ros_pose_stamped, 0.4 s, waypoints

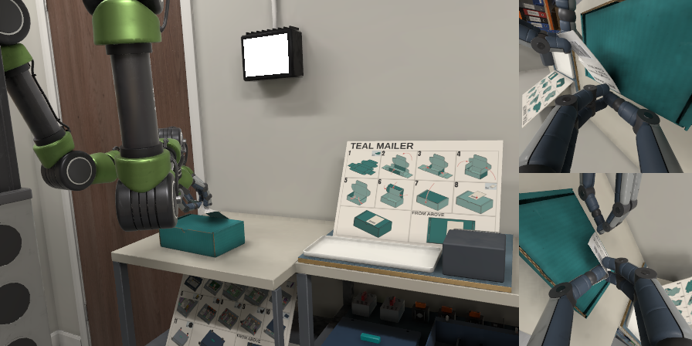R 501 41 140, 79 0 -61, 56 -39 73, 0, tips 0 -7 144, 12 4 146, -12 4 146. L 575 96 115, 6 -75 -66, 7 67 -74, 0, tips 0 5 145, 12 -3 146, -12 -3 146. Base. Camera -413 -818 418, 81 57 -16, 57 -82 -6
right_pose: {position: {x: 0.5010, y: 0.0408, z: 0.1401}, orientation: {x: 0.747, y: 0.498, z: 0.368, w: 0.243}}
right_gripper: {position: 0.0000}
right_thumb: {thumb_x: 0.0000, thumb_y: -0.0071, thumb_z: 0.1445}
right_index: {index_x: 0.0115, index_y: 0.0036, index_z: 0.1459}
right_middle: {middle_x: -0.0115, middle_y: 0.0039, middle_z: 0.1458}
left_pose: {position: {x: 0.5750, y: 0.0963, z: 0.1155}, orientation: {x: 0.018, y: 0.912, z: -0.409, w: 0.040}}
left_gripper: {position: 0.0000}
left_thumb: {thumb_x: 0.0000, thumb_y: 0.0051, thumb_z: 0.1446}
left_index: {index_x: 0.0115, index_y: -0.0030, index_z: 0.1463}
left_middle: {middle_x: -0.0115, middle_y: -0.0031, middle_z: 0.1462}
base: {forward: 0.0000, left: 0.0000, turn_left: 0.000}

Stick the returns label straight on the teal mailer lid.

right_pose: {position: {x: 0.4938, y: 0.0406, z: 0.1261}, orientation: {x: 0.746, y: 0.499, z: 0.369, w: 0.243}}
right_thumb: {thumb_x: 0.0000, thumb_y: -0.0039, thumb_z: 0.1433}
right_index: {index_x: 0.0115, index_y: 0.0013, index_z: 0.1449}
right_middle: {middle_x: -0.0115, middle_y: 0.0010, middle_z: 0.1449}
left_pose: {position: {x: 0.5680, y: 0.0574, z: 0.0895}, orientation: {x: 0.018, y: 0.911, z: -0.409, w: 0.041}}
left_thumb: {thumb_x: 0.0000, thumb_y: 0.0037, thumb_z: 0.1441}
left_index: {index_x: 0.0115, index_y: -0.0021, index_z: 0.1452}
left_middle: {middle_x: -0.0115, middle_y: -0.0020, middle_z: 0.1452}
base: {forward: 0.0000, left: -0.0004, turn_left: 0.000}
